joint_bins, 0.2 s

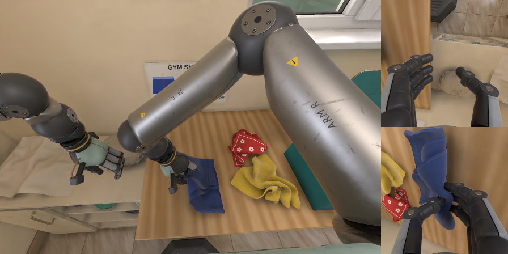R joints 113 -13 -120 105 -73 20 107, 383 -9 79, 3 -38 -92, -7 92 -38, 4, tips 0 -6 141, 23 7 144, 0 16 147, -23 8 145. L joints 124 60 -120 137 -73 13 75, 382 248 153, 0 -10 -100, -1 100 -10, 42, tips 0 31 145, 23 -29 147, 0 -29 147, -23 -29 147. Torso joints 741. Base. Camera 133 -2 626, 66 -4 -75, -6 -100 0

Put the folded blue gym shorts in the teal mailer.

140 131 130 137 128 135 125 0 128 128 128 128 127 128 128 127 128 128 127 128 128 128 128 128 128 128 128 85 128 128 128 128 128 128 128 128 128 128 128 128 128 128 128 128
